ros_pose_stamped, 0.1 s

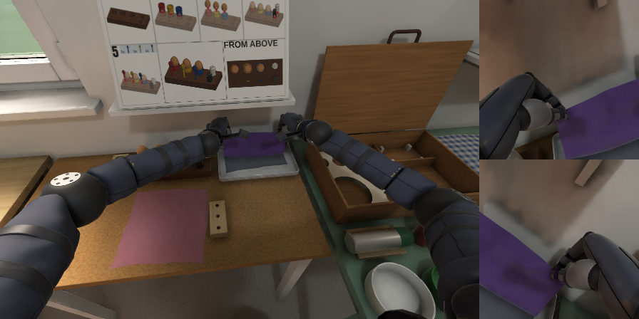R 716 -301 107, 42 7 -91, 91 4 42, 0, tips 15 46 125, 16 59 127, 7 45 63, -10 43 56, -22 42 51. L 736 -107 111, 38 -34 -86, -90 7 -43, 0, tips 16 -46 125, 16 -58 126, 6 -45 63, -10 -43 56, -22 -42 51. Base. Head -12 46. Camera 129 -17 617, 68 -14 -72, -21 -98 0
right_pose: {position: {x: 0.7164, y: -0.3014, z: 0.1066}, orientation: {x: 0.672, y: 0.708, z: 0.173, w: 0.132}}
right_gripper: {position: 0.0000}
right_thumb: {thumb_x: 0.0149, thumb_y: 0.0457, thumb_z: 0.1248}
right_index: {index_x: 0.0155, index_y: 0.0585, index_z: 0.1268}
right_middle: {middle_x: 0.0065, middle_y: 0.0454, middle_z: 0.0629}
right_ring: {ring_x: -0.0101, ring_y: 0.0429, ring_z: 0.0560}
right_little: {little_x: -0.0217, little_y: 0.0420, little_z: 0.0511}
left_pose: {position: {x: 0.7357, y: -0.1065, z: 0.1108}, orientation: {x: -0.630, y: 0.730, z: -0.263, w: 0.033}}
left_gripper: {position: 0.0000}
left_thumb: {thumb_x: 0.0164, thumb_y: -0.0456, thumb_z: 0.1250}
left_index: {index_x: 0.0157, index_y: -0.0579, index_z: 0.1262}
left_middle: {middle_x: 0.0063, middle_y: -0.0450, middle_z: 0.0631}
left_ring: {ring_x: -0.0100, ring_y: -0.0432, ring_z: 0.0559}
left_little: {little_x: -0.0218, little_y: -0.0421, little_z: 0.0510}
base: {forward: 0.0000, left: 0.0000, turn_left: 0.000}
head: {pan: -0.208, tilt: 0.802}

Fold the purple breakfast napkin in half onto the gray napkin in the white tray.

right_pose: {position: {x: 0.7070, y: -0.3004, z: 0.1009}, orientation: {x: 0.677, y: 0.706, z: 0.166, w: 0.126}}
right_thumb: {thumb_x: 0.0180, thumb_y: 0.0697, thumb_z: 0.1144}
right_index: {index_x: 0.0207, index_y: 0.0327, index_z: 0.1155}
right_middle: {middle_x: 0.0065, middle_y: 0.0452, middle_z: 0.0627}
right_ring: {ring_x: -0.0102, ring_y: 0.0432, ring_z: 0.0559}
right_little: {little_x: -0.0214, little_y: 0.0420, little_z: 0.0510}
left_pose: {position: {x: 0.7260, y: -0.1056, z: 0.1050}, orientation: {x: -0.629, y: 0.734, z: -0.256, w: 0.027}}
left_thumb: {thumb_x: 0.0175, thumb_y: -0.0699, thumb_z: 0.1151}
left_index: {index_x: 0.0205, index_y: -0.0333, index_z: 0.1156}
left_middle: {middle_x: 0.0062, middle_y: -0.0448, middle_z: 0.0625}
left_ring: {ring_x: -0.0101, ring_y: -0.0435, ring_z: 0.0558}
left_little: {little_x: -0.0214, little_y: -0.0419, little_z: 0.0513}
